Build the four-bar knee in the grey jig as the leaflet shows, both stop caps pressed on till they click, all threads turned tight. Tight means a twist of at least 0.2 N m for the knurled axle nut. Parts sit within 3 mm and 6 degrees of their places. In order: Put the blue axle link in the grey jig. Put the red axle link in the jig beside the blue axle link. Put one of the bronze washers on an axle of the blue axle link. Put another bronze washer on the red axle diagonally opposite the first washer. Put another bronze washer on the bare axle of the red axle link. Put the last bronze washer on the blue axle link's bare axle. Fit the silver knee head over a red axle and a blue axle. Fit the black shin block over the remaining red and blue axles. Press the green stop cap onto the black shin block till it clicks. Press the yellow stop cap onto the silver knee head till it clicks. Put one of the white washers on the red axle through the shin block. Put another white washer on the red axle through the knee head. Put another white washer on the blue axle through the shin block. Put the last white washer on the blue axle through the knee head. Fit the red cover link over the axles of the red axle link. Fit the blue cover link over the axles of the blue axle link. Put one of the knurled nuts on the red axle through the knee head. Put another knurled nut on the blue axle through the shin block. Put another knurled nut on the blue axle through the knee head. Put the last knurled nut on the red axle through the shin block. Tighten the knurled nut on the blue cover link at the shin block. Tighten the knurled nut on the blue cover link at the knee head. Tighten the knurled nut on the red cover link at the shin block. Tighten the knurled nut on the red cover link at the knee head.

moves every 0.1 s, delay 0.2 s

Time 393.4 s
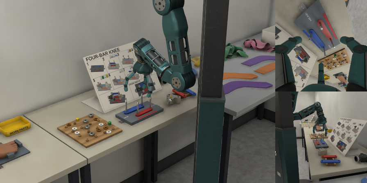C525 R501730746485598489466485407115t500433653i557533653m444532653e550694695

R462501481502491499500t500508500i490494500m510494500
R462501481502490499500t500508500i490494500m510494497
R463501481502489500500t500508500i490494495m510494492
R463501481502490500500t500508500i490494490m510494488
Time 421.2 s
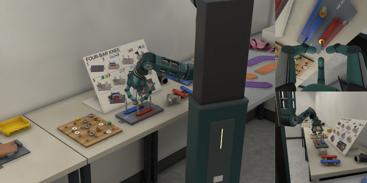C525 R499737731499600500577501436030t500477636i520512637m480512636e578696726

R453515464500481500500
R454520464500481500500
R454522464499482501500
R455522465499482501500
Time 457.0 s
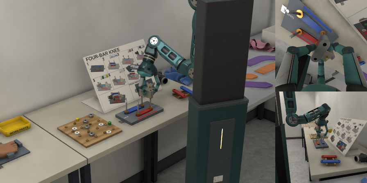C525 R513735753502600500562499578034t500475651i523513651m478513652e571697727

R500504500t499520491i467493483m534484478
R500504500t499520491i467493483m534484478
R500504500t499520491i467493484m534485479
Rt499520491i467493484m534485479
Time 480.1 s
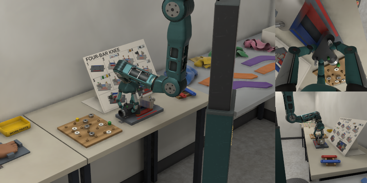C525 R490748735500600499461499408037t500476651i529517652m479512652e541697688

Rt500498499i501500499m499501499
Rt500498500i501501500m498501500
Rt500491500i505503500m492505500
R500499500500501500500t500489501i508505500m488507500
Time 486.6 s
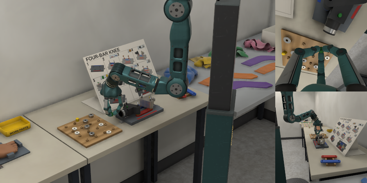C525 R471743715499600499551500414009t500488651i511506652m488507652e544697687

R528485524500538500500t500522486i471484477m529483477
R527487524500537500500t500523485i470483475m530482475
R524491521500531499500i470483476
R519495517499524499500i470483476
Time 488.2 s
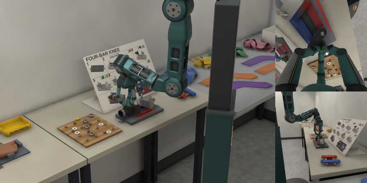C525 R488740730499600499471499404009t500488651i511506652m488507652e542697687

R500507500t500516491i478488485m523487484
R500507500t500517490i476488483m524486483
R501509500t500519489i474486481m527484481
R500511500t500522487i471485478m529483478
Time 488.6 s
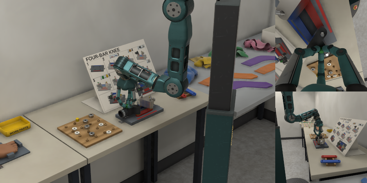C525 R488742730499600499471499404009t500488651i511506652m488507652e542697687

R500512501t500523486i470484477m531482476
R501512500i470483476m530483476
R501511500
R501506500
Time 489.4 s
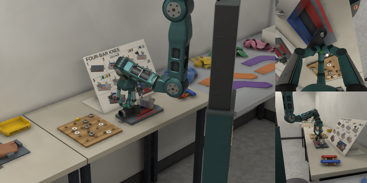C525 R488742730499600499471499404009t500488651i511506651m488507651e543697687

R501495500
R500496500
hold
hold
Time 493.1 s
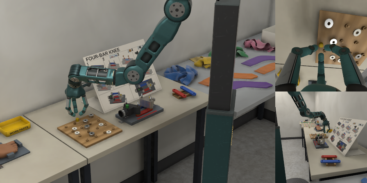C525 R428747722500600500533500406021t500481652i516509652m484509652e498684694

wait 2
R500503500
R500507500
R500511500
R500513500
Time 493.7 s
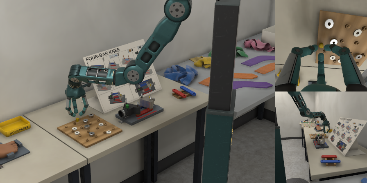C525 R428748722500600500533500406021t500481652i516509652m484509652e498684694

R500513500
R500510500
R500506501
R500503501
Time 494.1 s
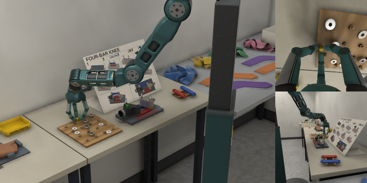C525 R428754722500600500533500406021t500481652i516509652m484509652e497684695

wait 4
R500500499
hold
hold
hold
Rt500505500i496498500m504498500
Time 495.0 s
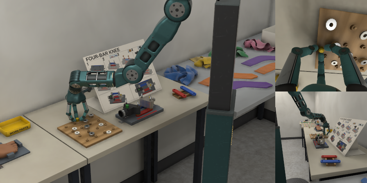C525 R427755722500600500533500406021t500481652i516509652m484509652e497683695

hold
Rt500505500i496498500m504498500
Rt500505500i496498500m504498500
Rt500505497i493496496m507496496
Rt500515492i481489488m519489488
Rt500523485i471484477m528484477
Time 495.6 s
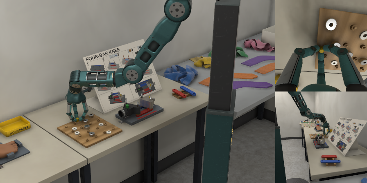C525 R427755722500600500533500406013t500486653i513508653m487508653e497684695

Rt500524484i470483476m530483476
hold
Rt500523485
hold
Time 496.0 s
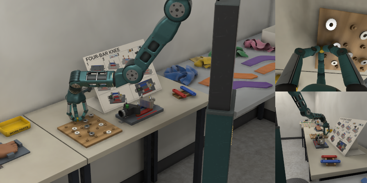C525 R427755722500600500533500406009t500488651i512507652m489506651e497684695

hold
R500493500
R502486501
R510482504500501500500
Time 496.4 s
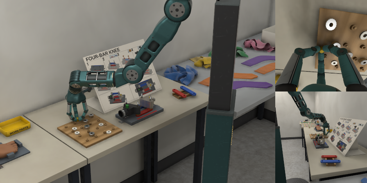C525 R428754722500600500533500406009t500488651i512507652m489506651e497684695

R521482508500502499500
R536482514500504499500
R547483518500506499500
R554484521500506499500
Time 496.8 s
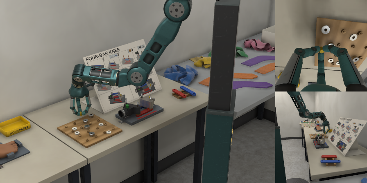C525 R432748724500600500532500405009t500488651i512507652m489506651e502686695

R556484522500506499500
R557484522499507499500
R556484522500507498500
R555485522500506498500t500522486i470483476m529484478
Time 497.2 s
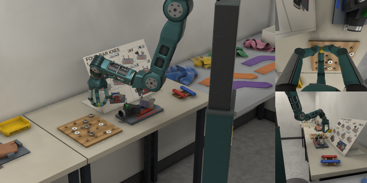C525 R456740733501600500522500403009t500488651i512507652m489506651e519693695

R555485522500506498500
R556484523500507498500
R556484523500507498500
R556484522500507499500
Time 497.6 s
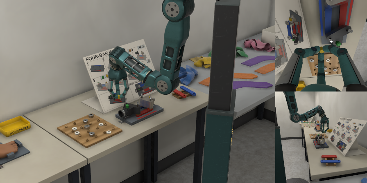C525 R480733742502600499513499401009t500488651i512507652m489506651e533696692

R555486522501506499500
R553493521501506498500
R548502519500505498500m529485478
R531516513500503499500m529485477
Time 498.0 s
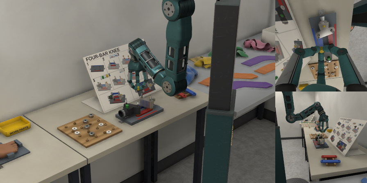C525 R504727751503600499503499400009t500488651i512507652m489506651e540697689

R514525506m529485477
R504519502i470483475m529485477
R500508500m529485477
Rm529485478
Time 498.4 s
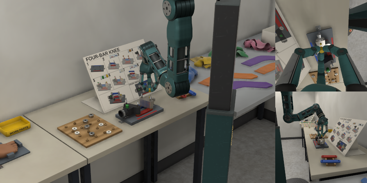C525 R516734756504600498499498400009t500488651i512507652m489506651e543697685

Ri470483476m529485478
R500501500m529485478
R500507501m529485478
R500514501m529485478
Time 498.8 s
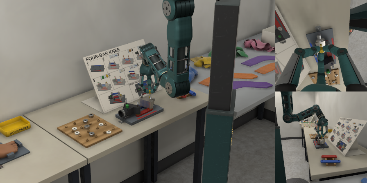C525 R516734756504600499499499400009t500488651i512507651m489506651e544697684

R500513500m529485478
R500509500m529485478
R500506500m529485477
R500506500m529485477
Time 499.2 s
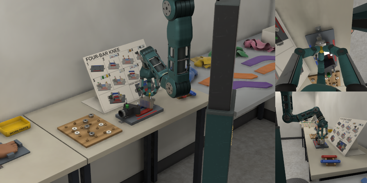C525 R516739756504600499499499400009t500488651i512507651m489506651e544697683

R500506500m529485477
R500507500m529485477
R500507499i470483476m529485478
R500510499i470483476m529486478
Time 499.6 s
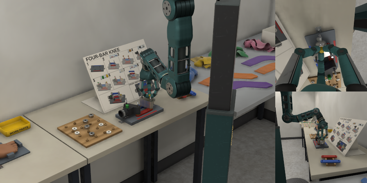C525 R516741756504600499499499400009t500488651i512507651m489506651e544696683

R500512500i470483476m529486478
R500512500
R500512499i471483477
hold
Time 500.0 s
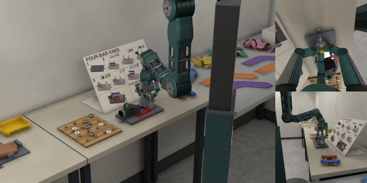C525 R516742756504600500499500400009t500489651i512507651m489506650e544696683

R500506499
R500501499
R500499500
R500496500
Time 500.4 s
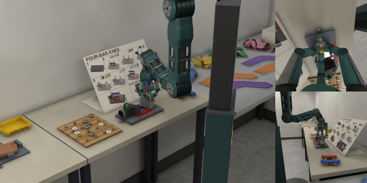C525 R516742756504600499499499400009t500488651i512507651m489506650e544696683

R500495499
R500495500
hold
hold
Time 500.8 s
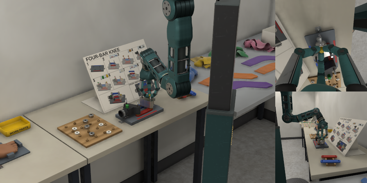C525 R516741756504600499499499400009t500488651i512507651m489506651e544697683

hold
R500501500t500512494i484491491m516491491
R500503500t500500499i499500500m501500500
R500503500500499500500t500499500i501500500m499500500
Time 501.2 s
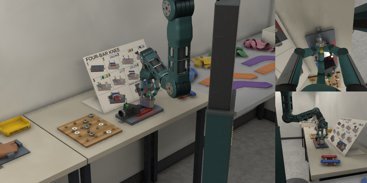C525 R516741756504600499499499400009t500488651i512507651m489506651e544697683

Rt500499499i501501499m499501499
Rt500499500i501501499m499501499
hold
R500500500500501500500
R500498499
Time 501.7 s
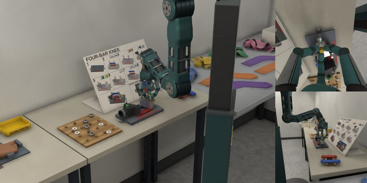C525 R516741756504600499500499400015t500485651i515508651m487508651e544696683

R500491499
R500484500i499499500
R500480500t500499500
R500481500t500497500i501500501m499501501
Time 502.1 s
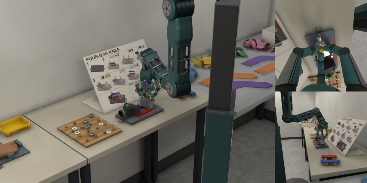C525 R516741756504600499499499400015t500485651i515509651m486508651e544696683

R500488500t500497501m498501501
Rt500497501i502501501m498501501
Rm498501501
hold
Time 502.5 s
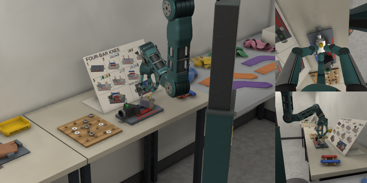C525 R516733756504600499499499400018t500483652i515509652m485508651e543697685

Ri501501501
Rt500490503i509505503m491505503
Rt500470506i527515506m473515506
Rt500453504i544525503m456526503
Rt500448497i546527497m454527497
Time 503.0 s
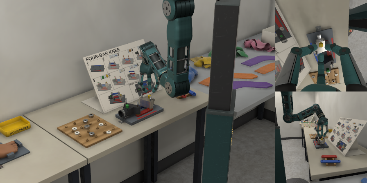C525 R516733756504600499499499400032t500475654i521512654m479512654e543697685

Rt500466495i532519494m468519494
Rt500481495
hold
hold
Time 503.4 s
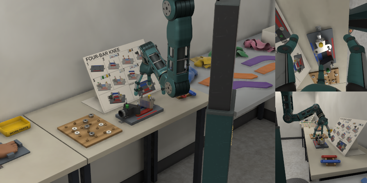C525 R516733756504600499499499400144t500419654i570540654m430540654e543697685

hold
R497500494500498500500t500507500i498499500m502499500
R494501487500496500500t500513500i493496500m507496500
R493502481500495500500t500512500i490494500m510494500
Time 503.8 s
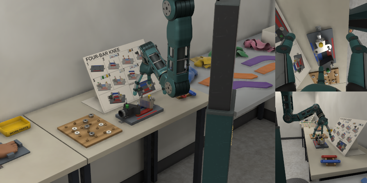C525 R516733756504600499499499400148t500415653i573542653m427542653e543697685

R492502478500496500500t500509499i491495499m509495499
R490502476500497501500t500506499i491495499m509495499
R489503474499498501500t500505500i491495500m510494500
R488503473t500505500i490494500m511494500
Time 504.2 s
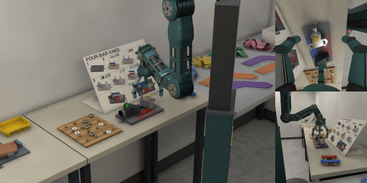C525 R512733748504600499506499400124t500430652i561535653m439535653e547696680

R488503472500501500500t500506500i489494500m511494500
R488503472500503500500t500507500i490494500m510494500
R488503472500504501500t500508500i490494500m511494500
R488503472500504501500t500508500i490494498m511494497
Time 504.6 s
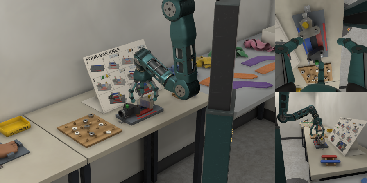C525 R507735736504600499506499400100t500437652i549528652m452528652e553695677

R486503473500503501500t500509500i490494494m510494493
R484503474499500501500t500509500i490494490m510494488
R483503475499496500500t500510499i489494486m511494487
R483503477499490500500t500512493i490494490m510494491
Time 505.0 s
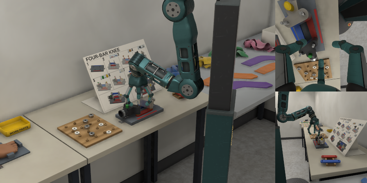C525 R501736724502600500501500400072t500448652i536521648m465520647e558695679

R483503479499486501500t500512489i491495494m508495496
R483503480499484501500t500512487i498499499m502499499
R482502481500483501500t500511491i497498500m502499500
R480502483500482501500t500509495
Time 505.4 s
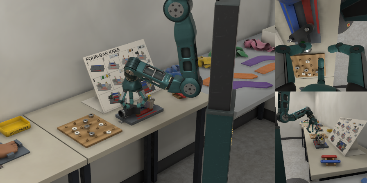C525 R494737715502600500517499401044t500463644i524514637m477513637e558695683

R480502483499482500500t500506499i499500500
R479503483499482500500t500498501i493496496m507496496
R478503483499482501500t500493501i499499500m501500500
R477503482499482501500t500500499
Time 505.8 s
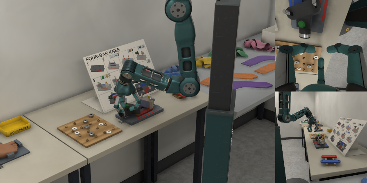C525 R486738707502600500542499409035t500474637i522513637m478513637e556695686

R477504481500483501500t500505499
R478506482500485501500
R479508483500487501500
R482512485499490501500
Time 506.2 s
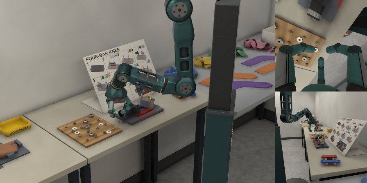C525 R476740700501600500564500423033t500473637i521512637m479512636e551696687

R486515488499493501500
R490517492
R494518495500499500500
R498517498
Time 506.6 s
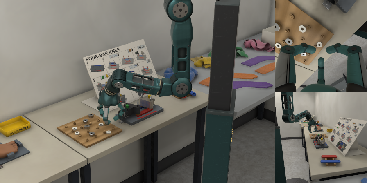C525 R468745694500600500573500432032t500475637i521512637m479512637e547696687

R500514500
R501508501
hold
R500500500
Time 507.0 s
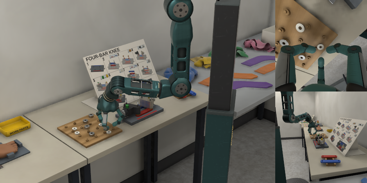C525 R468752693501600500574500432032t500475637i521512637m479512637e546697687

hold
R500501500
R499504500
R498508500
R498511501
R499513501
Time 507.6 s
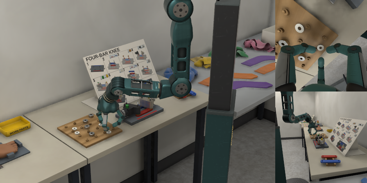C525 R468753693500600500574500432032t500475637i521512637m479512637e546697687

R500512500
R500510499
R500506500
R500504500
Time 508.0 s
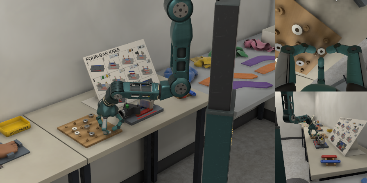C525 R467758693501600500574500432032t500475637i521512637m479512637e545697687

hold
hold
Rt500503500i497499500m502499500
Rt500505500i496497500m504498500
hold
